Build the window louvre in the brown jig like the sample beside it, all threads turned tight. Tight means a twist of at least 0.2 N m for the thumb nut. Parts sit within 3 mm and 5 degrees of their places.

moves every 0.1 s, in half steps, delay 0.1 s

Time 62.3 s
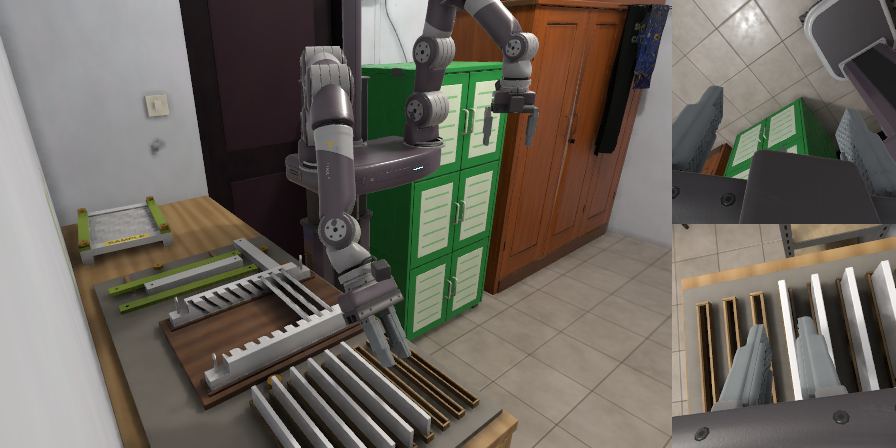C523 R522616384537577448418500442024e496516456 L612559521500600500401500517094e575462564

hold
hold
R502524501
R502550501
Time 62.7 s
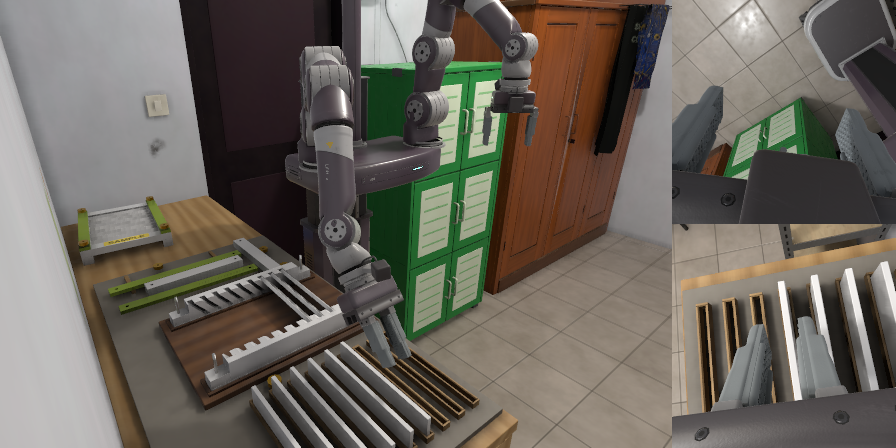C523 R522616384537577448418500442024e496516456 L611559521500600500401500517094e575462564

R499562502
R497564503
R499548502
R499530504
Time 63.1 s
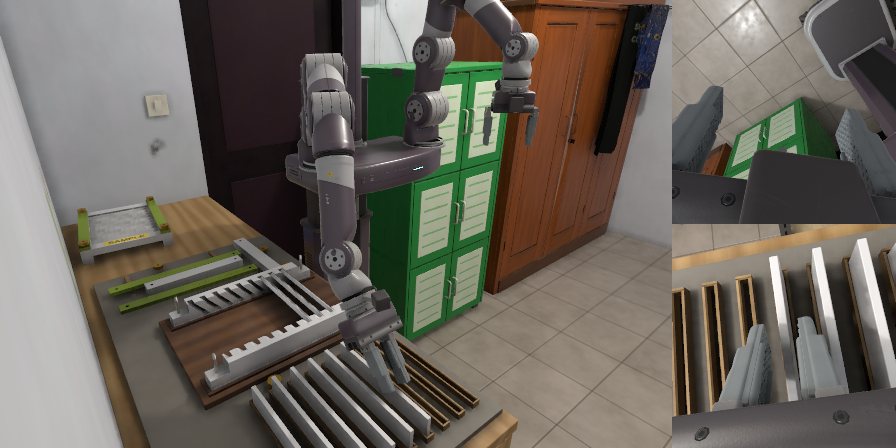C523 R522630384537577448418500442024e496528454 L611559521500600500401500517094e575462564

R499514504
hold
hold
hold
R502498501500500500476
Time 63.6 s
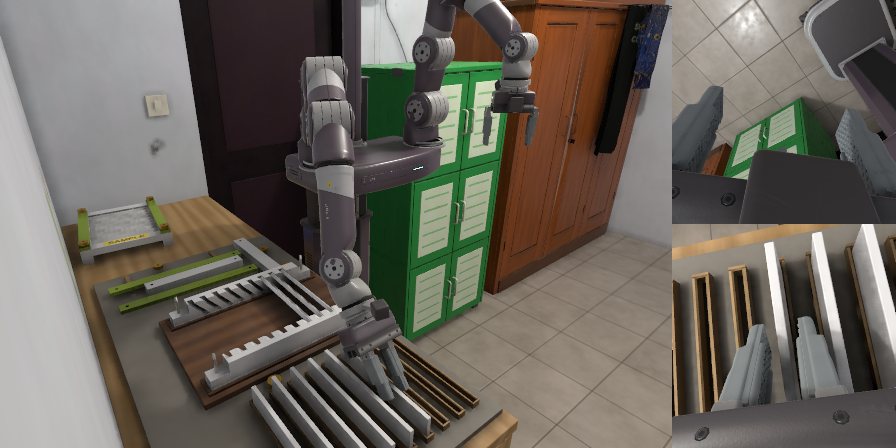C523 R521633384537577448418500442024e496532454 L611559521500600500401500517094e575462564

hold
hold
hold
R499486502
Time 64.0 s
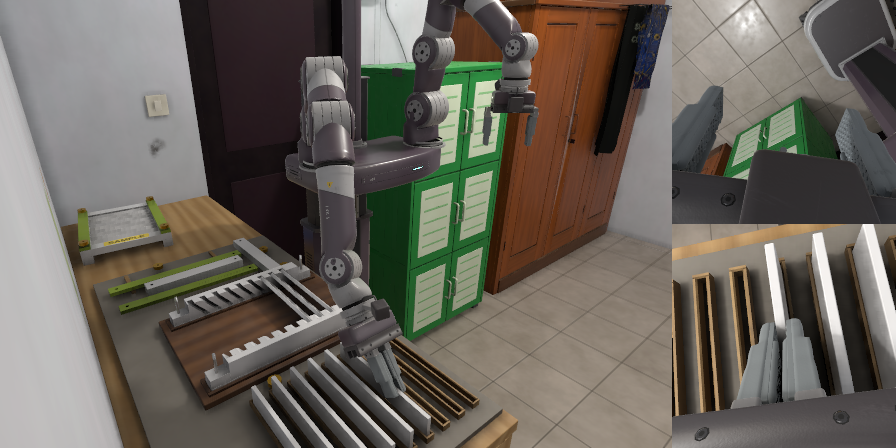C523 R522633384537577448418500442007e497532454 L611559521500600500401500517094e575462564

R499464502
R500446503
R500436503
R485438514503500497500
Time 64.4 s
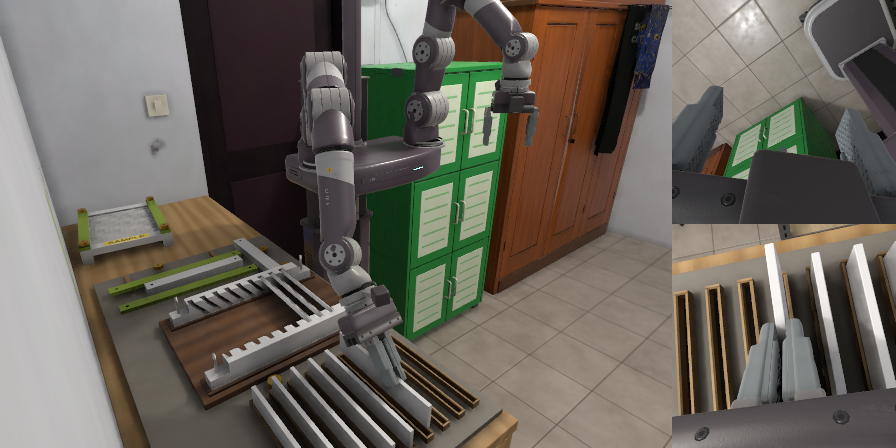C523 R521625384537577448418500442007e496526455 L611559521500600500401500517094e575462564

R459452536508500491500
R438464553512500484500
R429466560514500481500e438452504 Le498500499
R426468563516500479500
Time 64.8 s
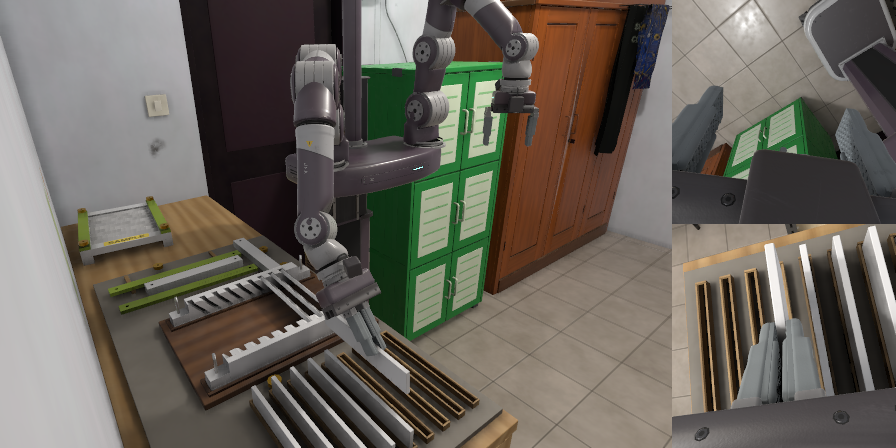C523 R510614394544576453418512443007e486511458 L611559521500600500401500517094e575462564

R426474563516498479500
R424482563516498479500
R422488565516500479500
R424494566516500479500
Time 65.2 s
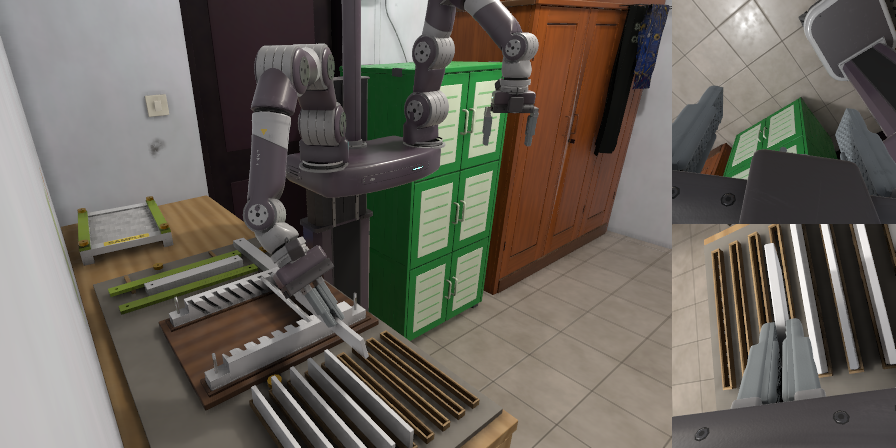C523 R495610406555573460422529445007e475507460 L611559521500600500401500517094e575462564

R424498566516500479500
R422502565516500479500
R424506566516498479500
R424508566514498481500
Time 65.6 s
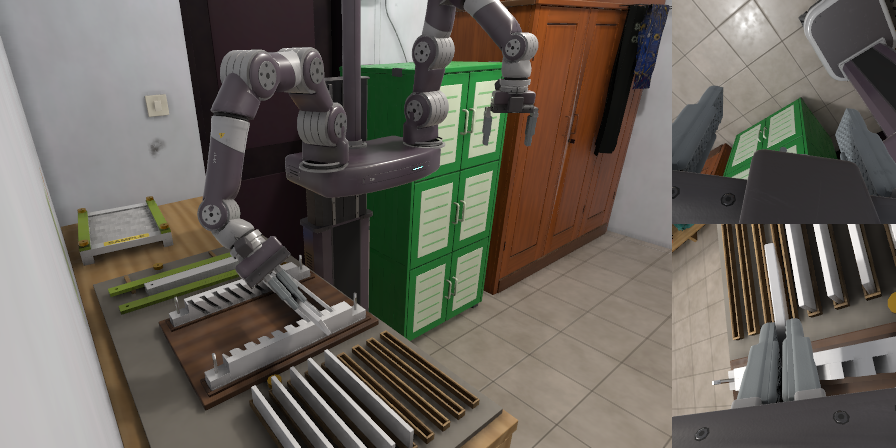C523 R476610421568566469429549450007e454510465 L611559521500600500401500517094e575462564

R424510563514500481500
R435508557513500482500
R451506545512500486500
R469504529507500492500
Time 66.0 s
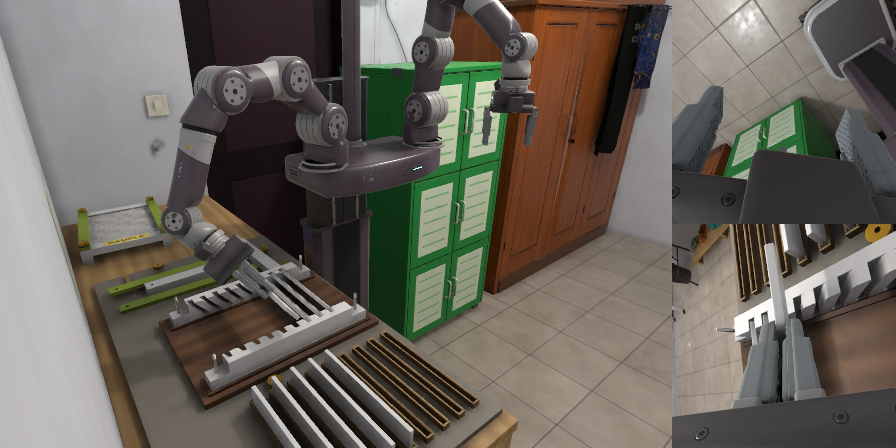C523 R463611431575560474435561455007e443516469 L611559521500600500401500517094e575462564

R488502514503498497500
R499500504
hold
hold
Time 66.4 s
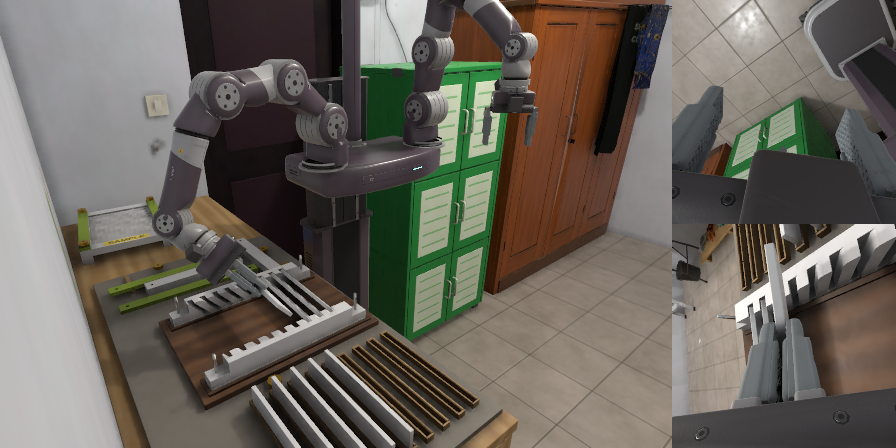C523 R460612434577559476437564456007e440518471 L611559521500600500401500517094e575462564

R503518503
R505534504
R506532505
R508522507
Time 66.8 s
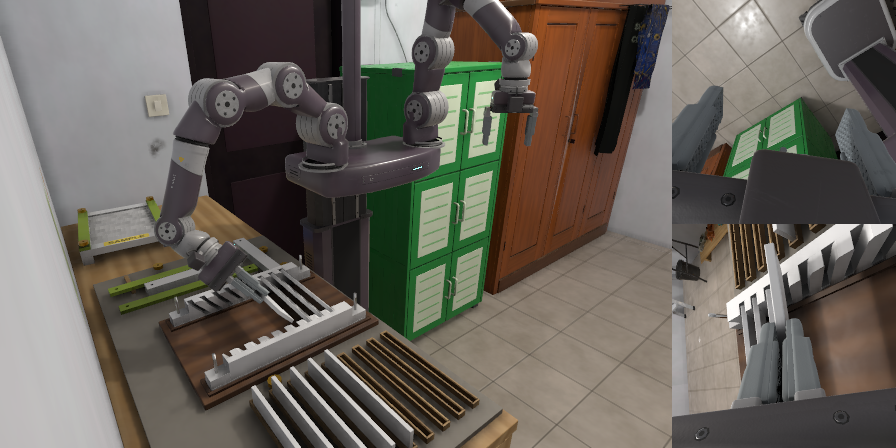C523 R461618434577559476437564456007e439523470 L611559521500600500401500517094e575462564

R510514506
R510508506
R506504505
hold
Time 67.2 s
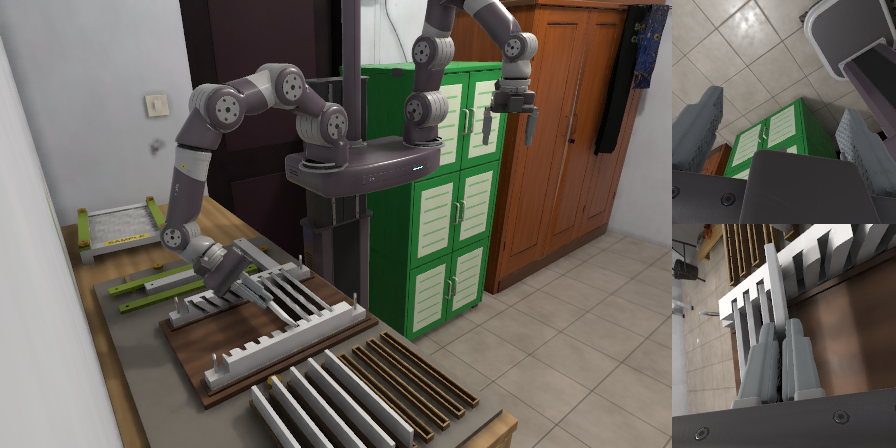C523 R463620435577559476437564456007e439524470 L611559521500600500401500517094e575462564

hold
hold
R506508505
R512516510
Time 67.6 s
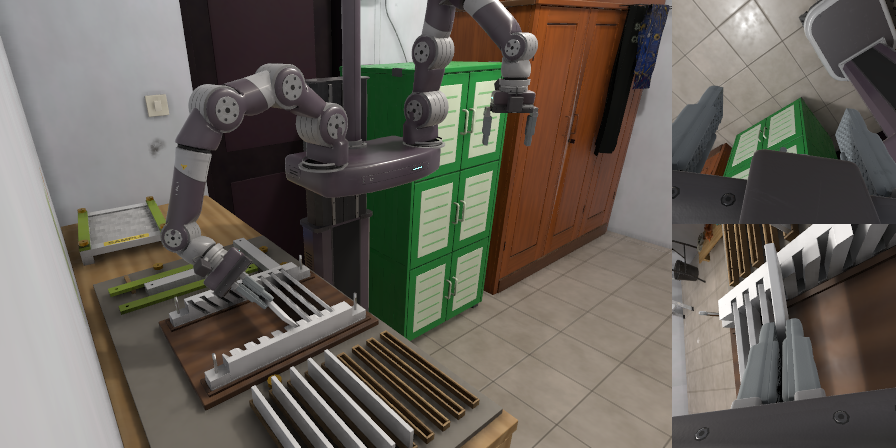C523 R463621436577559476437564456007e439525470 L611559521500600500401500517094e575462564

R516520512
R518522513
R516522512
R515520513
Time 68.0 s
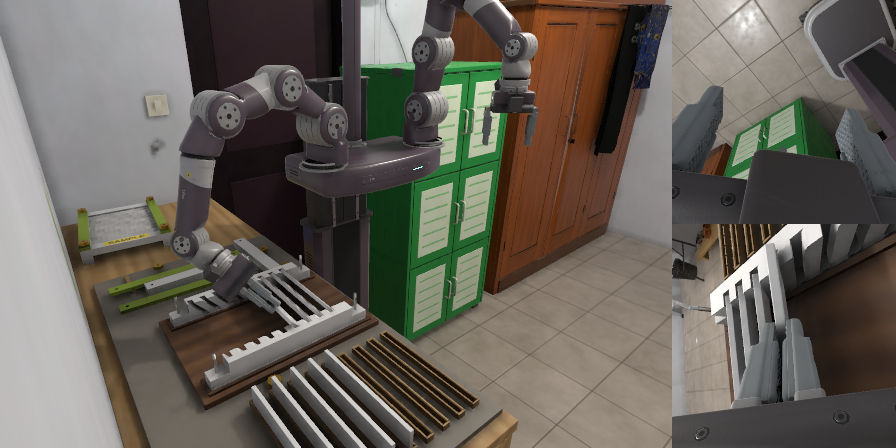C523 R467626438577559476437564456007e439528469 L611559521500600500401500517094e575462564

R514518512
R511514509
R506506505
hold
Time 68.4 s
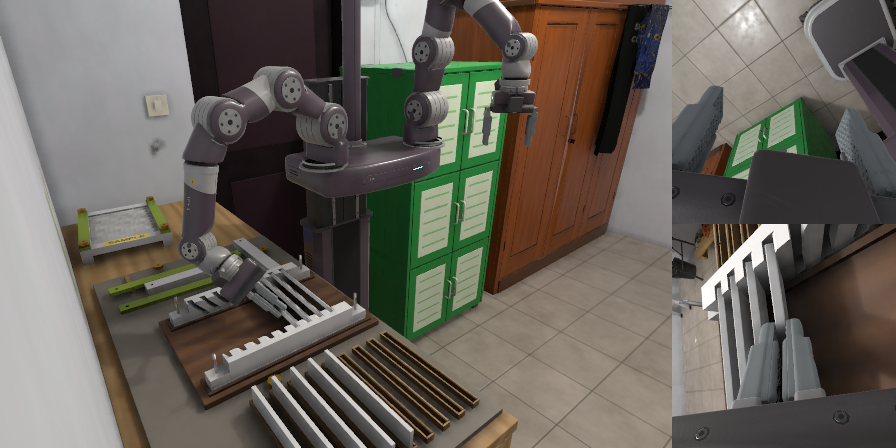C523 R469629440577559476437564456007e439530469 L611559521500600500401500517094e575462564

R502500501
hold
R502500501500500500510
R502500501500500500506
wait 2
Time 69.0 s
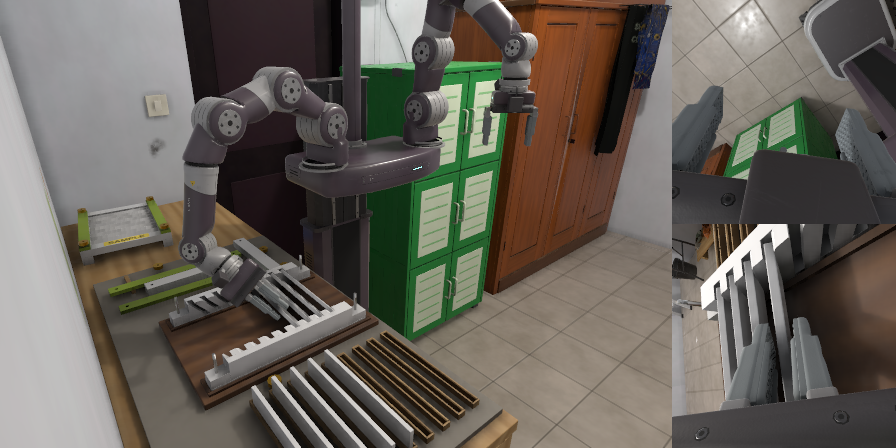C523 R469630440577559476437564456014e439531469 L611559521500600500401500517094e575462564

R500494500
R491482495
R481470489
R475460483
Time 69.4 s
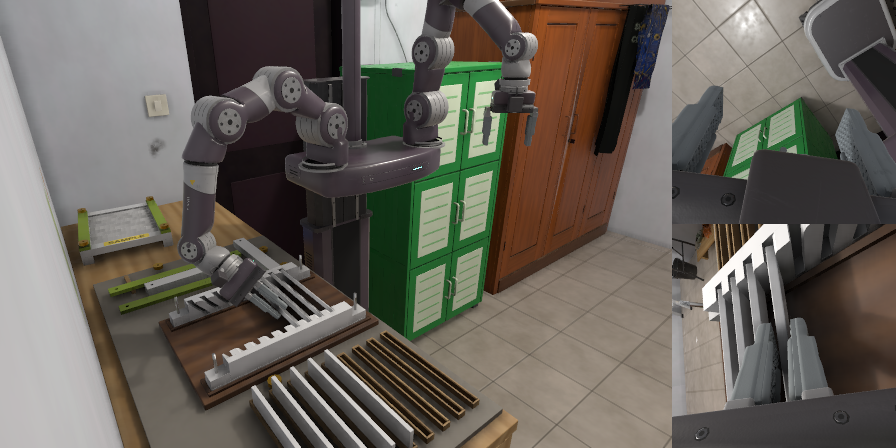C523 R467627439577559476437564456013e439528469 L611559521500600500401500517094e575462564

R479456479499500502500
R507460464493500508500
R542466449490500515500
R558468439487500518500
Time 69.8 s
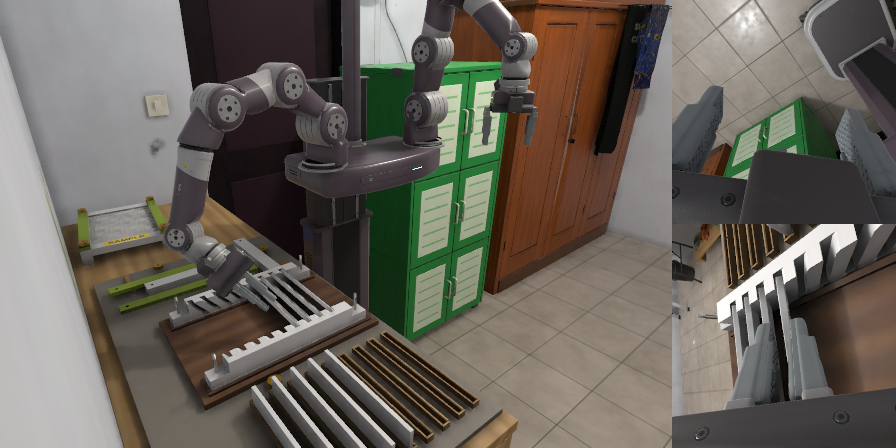C523 R465620433576560474435562455013e441522469 L611559521500600500401500517094e575462564

R562468435487500518511
R563472433486500519500
R563478433486500519500
R565486434486500519500
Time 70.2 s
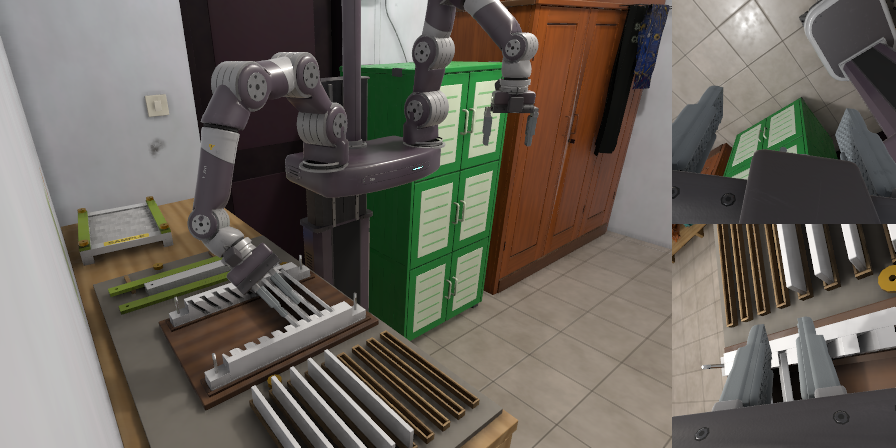C523 R480613417565569468427545449024e459511462 L611559521500600500401500517094e575462564

R565492432484500521500
R566496430484500521500
R566500430484502521500
R564504429483502520500
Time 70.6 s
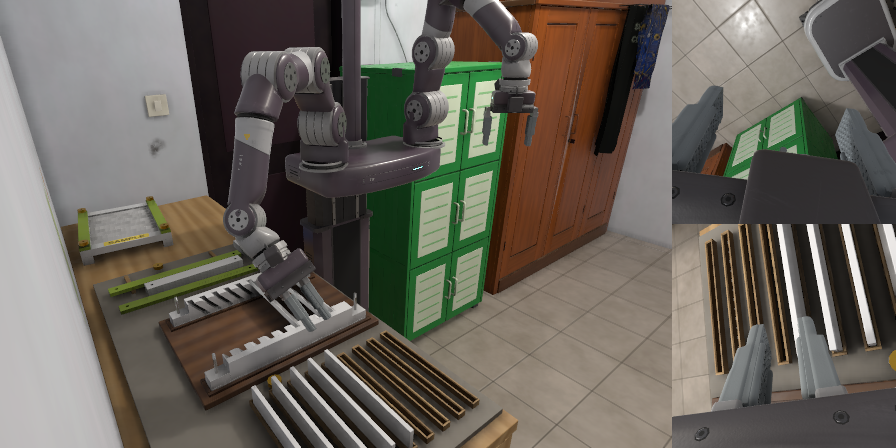C523 R494612401554574460421528445024e474510457 L611559521500600500401500517094e575462564

R563508430483500520500
R563510433484500521500
R561512436484500521500
R547508448488500516500
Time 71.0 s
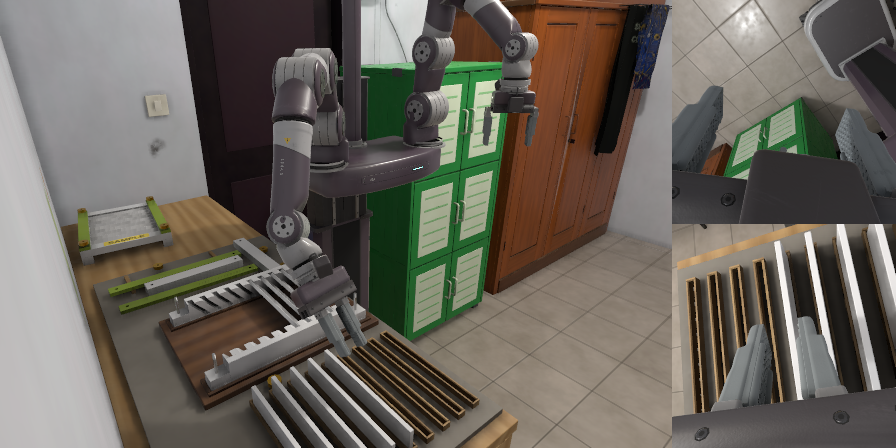C523 R508614386542577452419509442024e487514453 L611559521500600500401500517094e575462564

R533504465491502511500
R517502483
R505500497497500503500
hold
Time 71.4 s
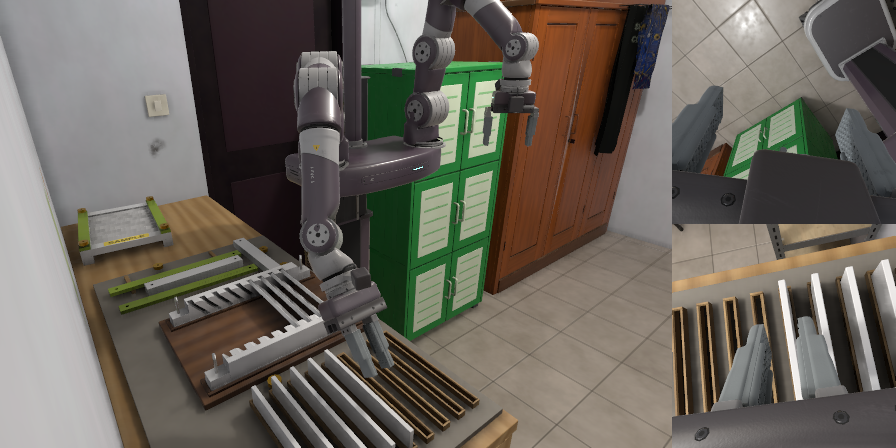C523 R514616379537577448418500443024e492517452 L611559521500600500401500517094e574462564

hold
R500522500
R500548500
R500564503
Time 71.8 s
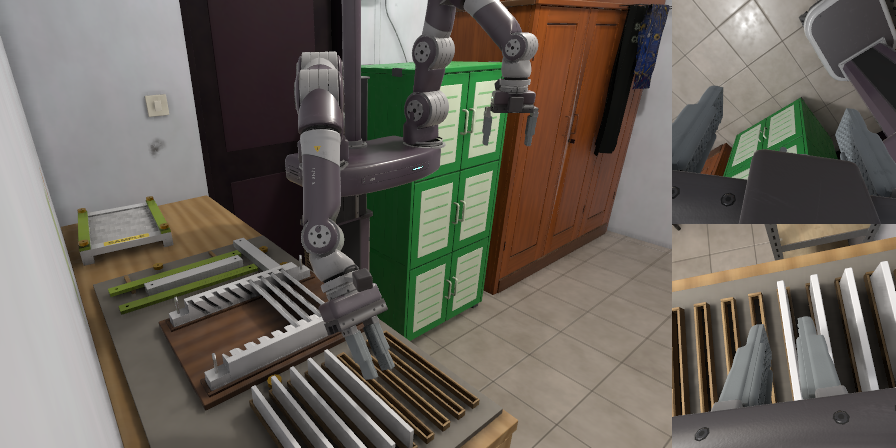C523 R514618379536577448418499442024e492519452 L611559521500600500401500517094e575462564

R499566504
R499550504
R499530504
R499512504
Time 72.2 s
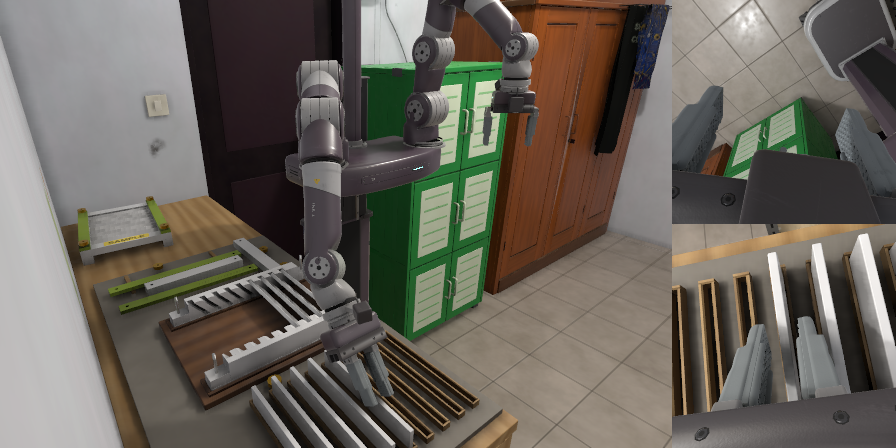C523 R514632379536577448418500442024e492532450 L611559521500600500401500517094e575462564

hold
R500498503
hold
hold
hold
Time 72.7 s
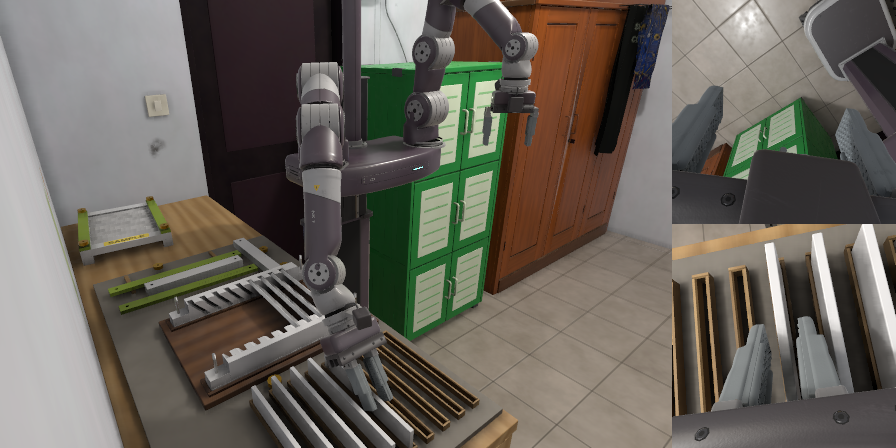C523 R514633379536577448418500443024e492532450 L611559521500600500401500517094e575462564

R499498502498500499476
hold
R500498503500500500500
hold
R502486501
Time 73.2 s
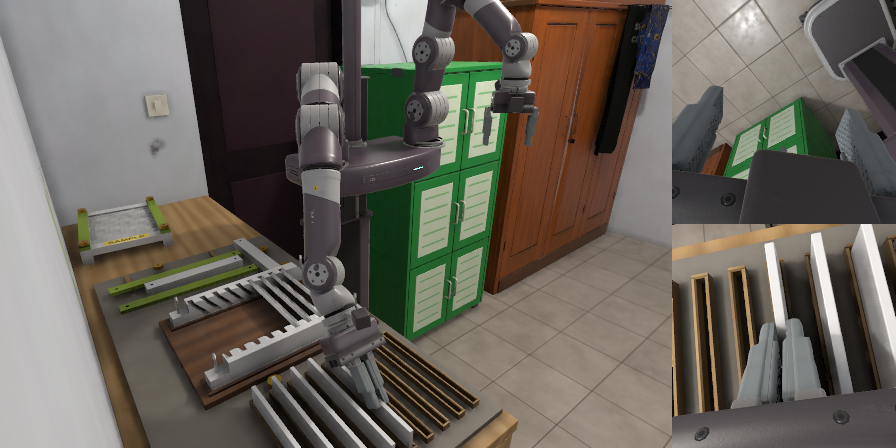C523 R514633379537577447418500443007e492533450 L611559521500600500401500517094e575462564

R502464501
R500446503
R500436503
R484440515504500495500
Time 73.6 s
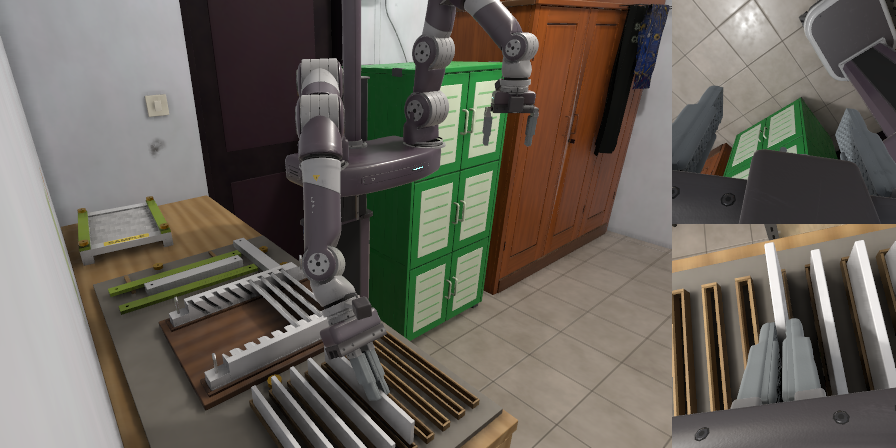C523 R514627379536577447418500443007e492527451 L611559521500600500401500517094e575462564

R460452537508500488500
R440462554512500484500
R431464562514500481500
R426468563514498481500
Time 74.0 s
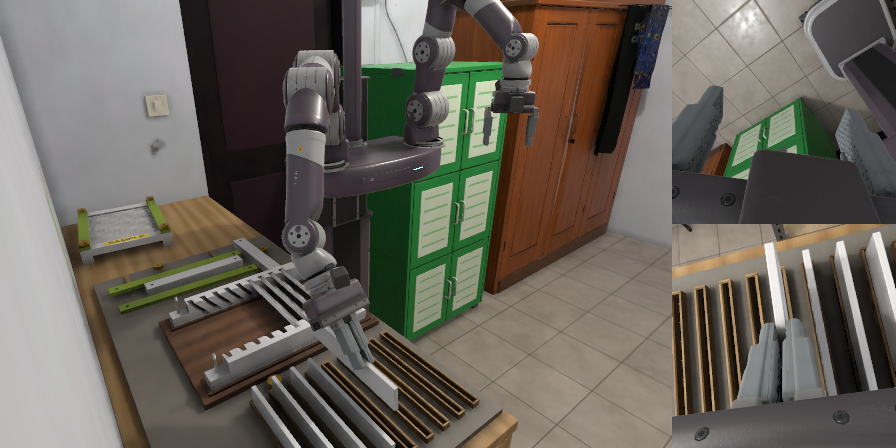C523 R504615387543576452418510443007e482513455 L611559521500600500401500517094e575462564

R428474565516498479500
R428480565516500479500
R427486566516500479500
R425494568516498479500
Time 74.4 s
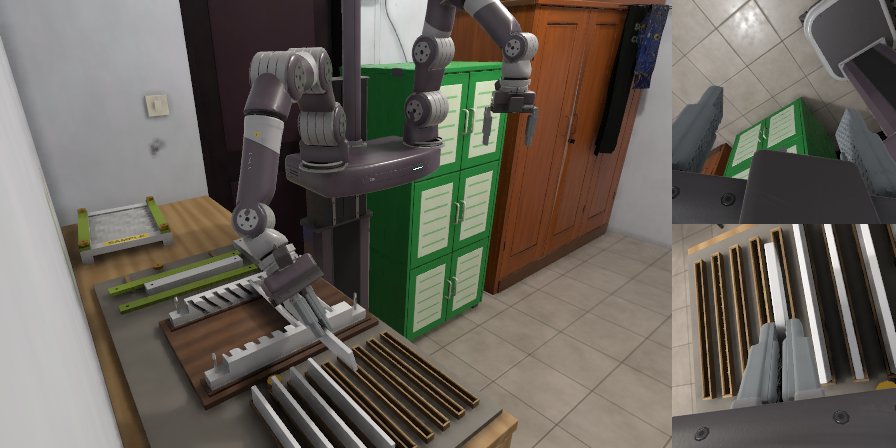C523 R490610399553574459421526445007e471509458 L611559521500600500401500517094e575462564

R424498569516498479500
R424502569516500479500
R425504568516500479500
R427508566516500479500
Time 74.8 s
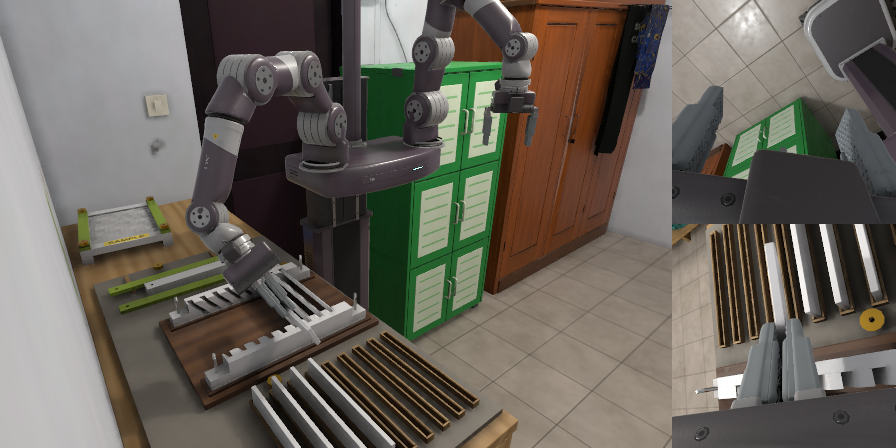C523 R474609413565568467427545449007e455511463 L611559521500600500401500517094e575462564

R427510566516500479500
R436508558513500482500
R451506545510500488500
R469504529508498491500
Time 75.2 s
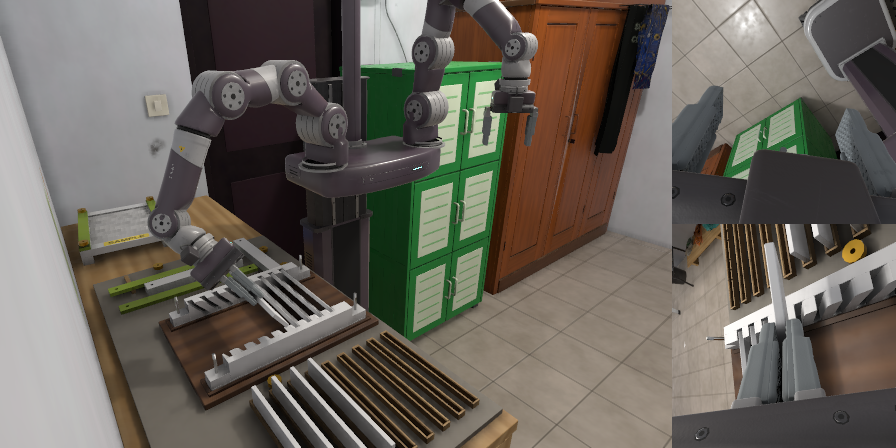C523 R457611427575560474435561455007e439520469 L611559521500600500401500517094e575462564

R490502515
R499500504
hold
hold
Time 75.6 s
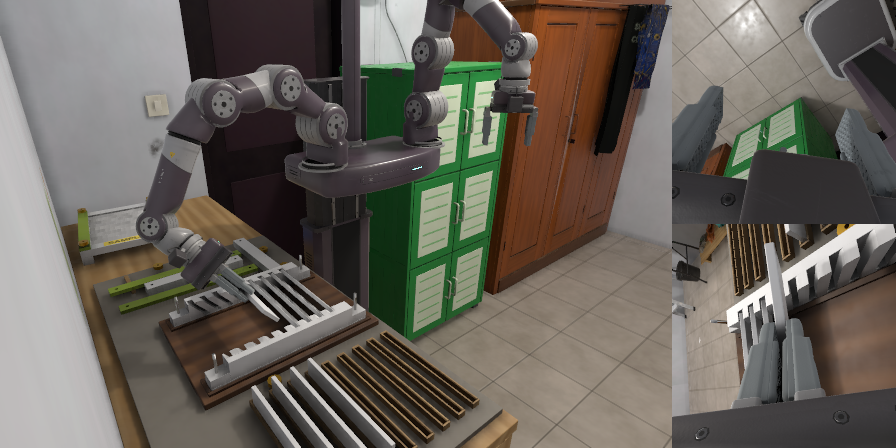C523 R454612429577559476437564456007e438522470 L611559521500600500401500517094e575462564

R503516503500502500500
R505532504
R506532505
R508522507499500502500
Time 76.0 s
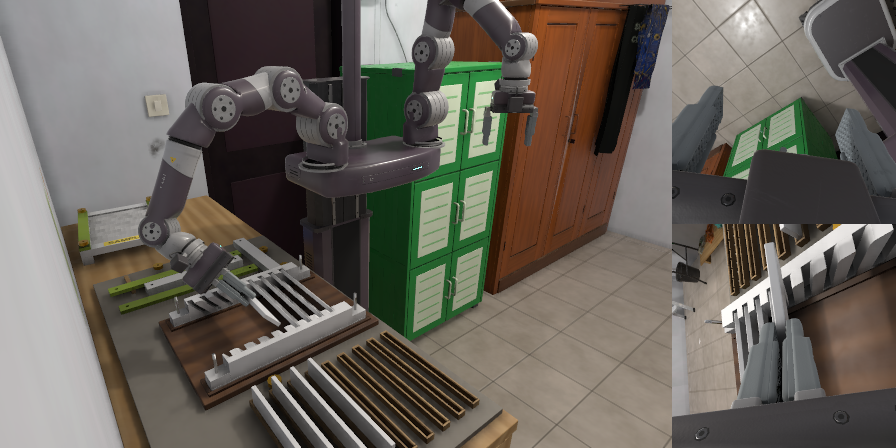C523 R455617430577558475437565456007e437526469 L611559521500600500401500517094e575462564

R510514506
R510508506
R506504505
hold
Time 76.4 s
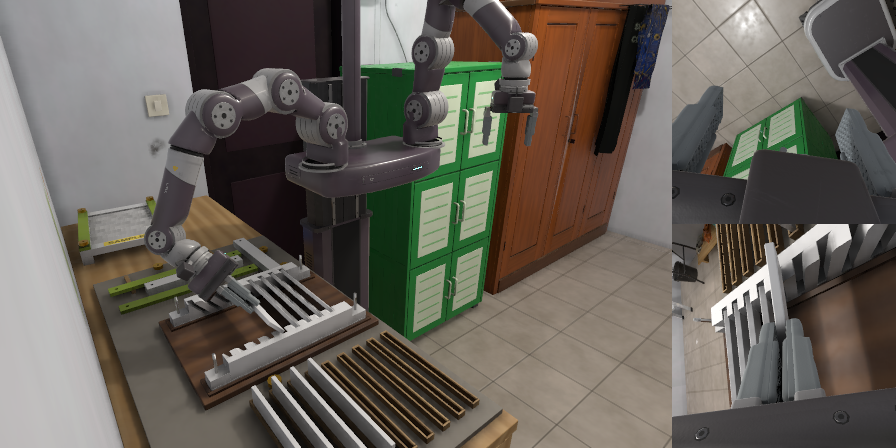C523 R456620431577559475437564456007e437527469 L611559521500600500401500517094e575462564

hold
hold
R508508507
R514516512
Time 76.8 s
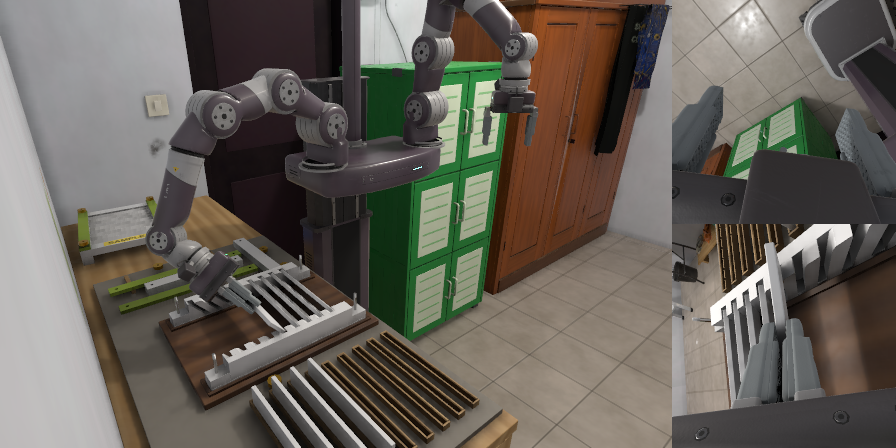C523 R457621431577559475437564456007e437528469 L611559521500600500401500517094e575462564

R516520512
R516522512
R518522513
R515520513
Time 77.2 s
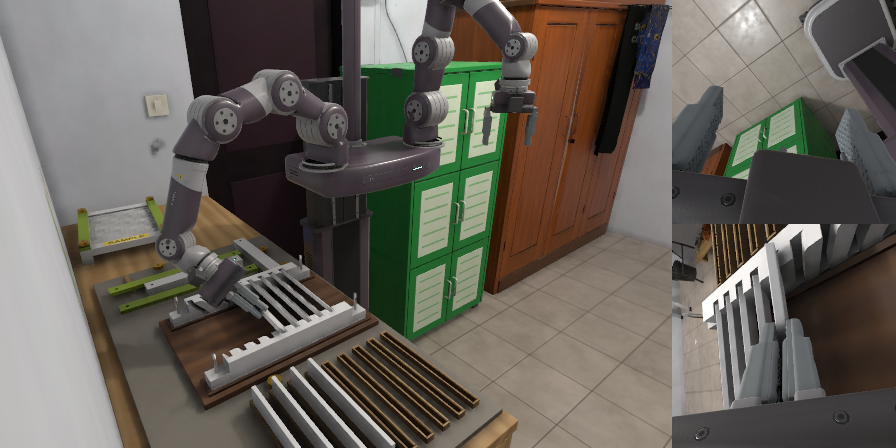C523 R460626434577559475437564456007e438530469 L611559521500600500401500517094e575462564

R514518512
R511514509
R506506505
hold
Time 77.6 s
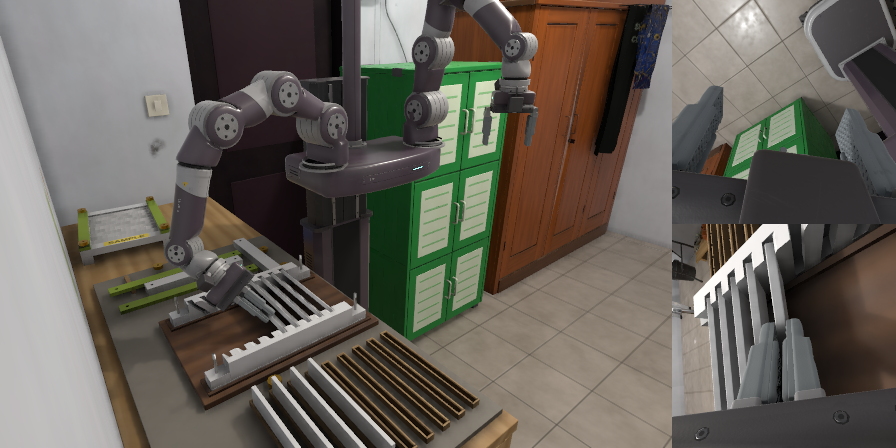C523 R463629436577559475437564456007e438532469 L611559521500600500401500517094e575462564

R502498501
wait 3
R502498501500500500510
R502498501500500500506
hold
hold
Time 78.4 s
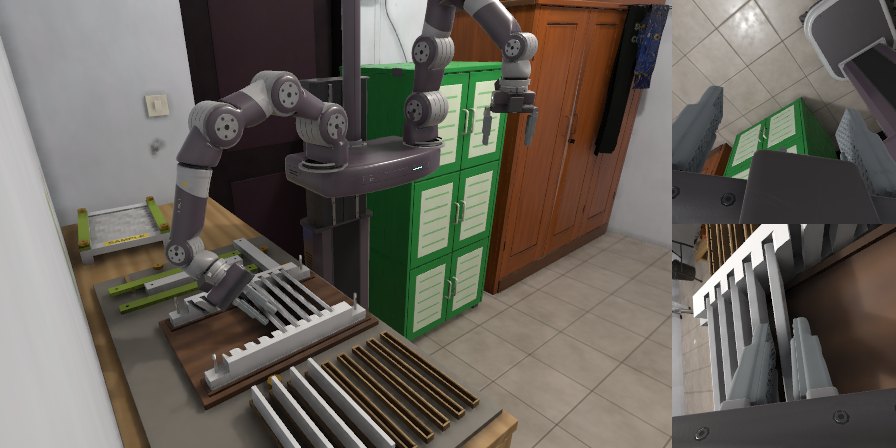C523 R463629435577559475437564456013e438532469 L611559521500600500401500517094e575462564

R496490499
R487476491
R478464486
R473458482
